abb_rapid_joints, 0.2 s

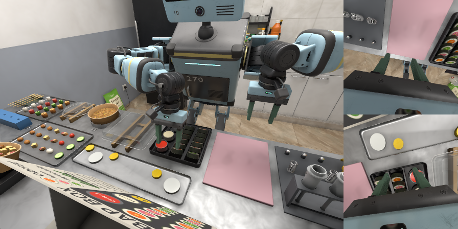R joints 130 13 -97 86 86 -82 74, 568 -12 882, 21 0 -98, -1 -100 0, 63. L joints 152 61 -107 125 -73 90 -117, 411 268 948, -1 0 -100, 1 -100 0, 56. Torso joints 332. Base. Camera 948 187 1273, -76 -36 -54, -40 92 -5
T_ROB_R: MoveAbsJ [130.1,12.6,-97.2,86.3,86.3,-81.6,74.5], vmax, fine, tool0;
T_ROB_R: g_MoveTo 62.7;
T_ROB_L: MoveAbsJ [151.9,60.5,-107.0,125.1,-72.5,89.6,-117.3], vmax, fine, tool0;
T_ROB_L: g_MoveTo 56.4;
Set_torso [332.4];
Set_base [0.0,0.0,0.0];

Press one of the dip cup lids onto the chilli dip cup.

T_ROB_R: MoveAbsJ [128.0,6.0,-96.8,72.4,84.9,-80.2,67.6], vmax, fine, tool0;
T_ROB_L: MoveAbsJ [151.9,60.6,-107.1,125.2,-72.5,89.5,-117.3], vmax, fine, tool0;
Set_base [-0.1,0.1,0.0];
